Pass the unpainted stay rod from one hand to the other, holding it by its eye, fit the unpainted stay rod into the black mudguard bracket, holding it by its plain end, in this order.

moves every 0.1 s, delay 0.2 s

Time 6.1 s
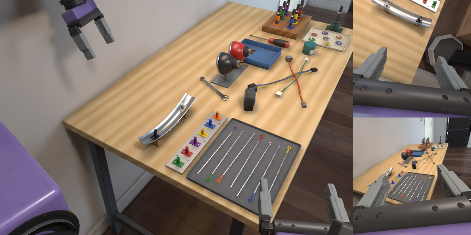C541 R552609331514507599599496487094e487640226 L449615454540590482464497407094e416537386

hold
L504501499499500500500
L518504495496499499500
L542508486490497496500
L569511474482495494500
L593510459474493492500
L606503446468492491500
R500500500 L606492438464491491500
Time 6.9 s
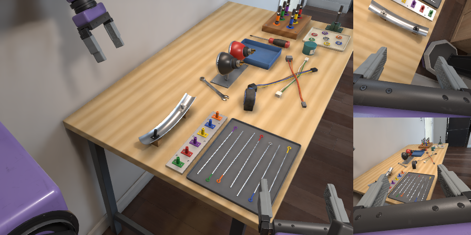C541 R552609331514507599599496487094e487640226 L463617450544586473467487406094e418539391

L594481437465492491500
L573476446469493493500
L547479463478496495500
L525487480
L510494492494499498500
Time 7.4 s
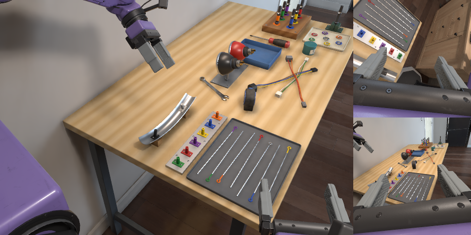C541 R552609331514507599599496487094e487640226 L498614429555564447473453416094e420544399

hold
hold
hold
hold
R500505500e500505500 L500505500e498504501
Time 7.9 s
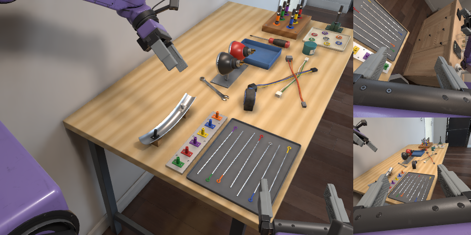C541 R552609331514507599599496487094e487640226 L504611424558556441473445421094e420545401

R500513500e500513500 L500513500e498512501
R500522500e499521500 L500522500e499521501
R500530500e498527500 L500530500e501527501
R500532500e498529500 L500532500e501529501
R500532500e498530500 L500532500e500529501
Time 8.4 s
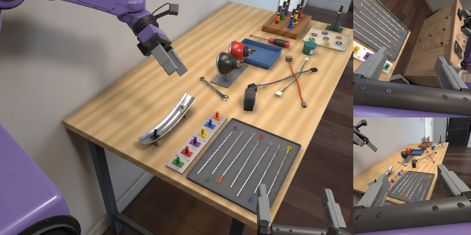C541 R552614331514507599599496487094e487643226 L504616424558556441473445421094e420548402

R500529500e500529500 L500529500e500528500
R500528500e500528500 L500528500e500528500
R500528500e500528500 L500528500e500528500
R500525500e502527500 L500525500e499527499
R500518500e503523499 L500518500e498522498
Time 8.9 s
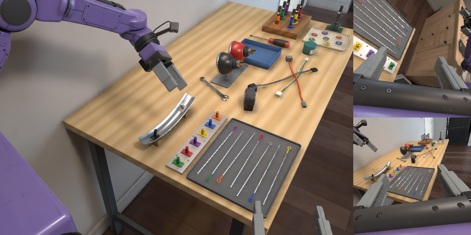C541 R552627331514507599599496487094e486657226 L504629424558556441473445421094e420562402

hold
R501500498 L501500498
L501505497
hold
hold
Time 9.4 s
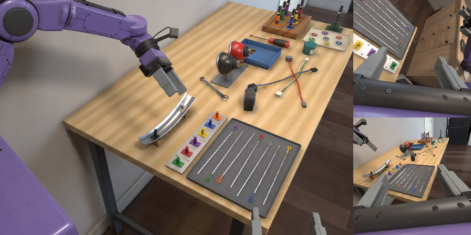C541 R552630331513507599599496487094e486660226 L504632424558556441473445421094e420565402

hold
R499500500500500500500
Re500496497
R500499499e500492495
R500499499e500489494
Re500492495
